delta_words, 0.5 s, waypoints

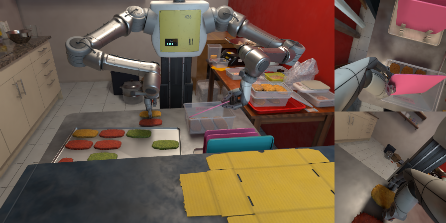R -98 594 1070, 0 100 3, -10 -3 99, 62, tips 12 12 134, 26 91 136, 7 89 136, -10 43 71. L 263 492 966, -69 57 44, -47 -82 33, 2, tips 17 -41 134, 29 -58 134, 6 -61 136, -11 -47 60. Base. Camera 614, 0 48 87, 100 1 0

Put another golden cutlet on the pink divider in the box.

R down 6 tipaway 0 close 19t500503500i500495500m500495499r500500499 L right 35 away 6 tipnear 4 ccw 1 tipright 8 open 15t499506501i498492501m501492499r500502508 B500500500
